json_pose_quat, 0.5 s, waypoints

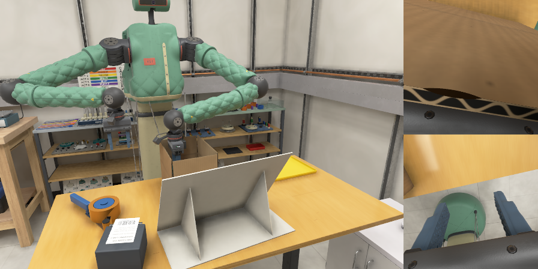R 622 -261 201, 0 0 -100, 0 -100 0, 60. L 683 -31 97, 0 0 -100, -100 0 0, 59. Base. Camera 1733 -238 570, -91 29 -30, 31 95 -3
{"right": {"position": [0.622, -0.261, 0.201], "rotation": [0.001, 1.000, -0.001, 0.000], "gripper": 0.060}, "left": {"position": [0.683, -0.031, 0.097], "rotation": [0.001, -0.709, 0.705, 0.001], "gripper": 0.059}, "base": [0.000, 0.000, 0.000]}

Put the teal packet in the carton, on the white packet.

{"right": {"rotation": [0.002, 1.000, -0.001, 0.004]}, "left": {"position": [0.682, -0.031, 0.089], "rotation": [0.002, -0.714, 0.700, 0.000], "gripper": 0.072}}
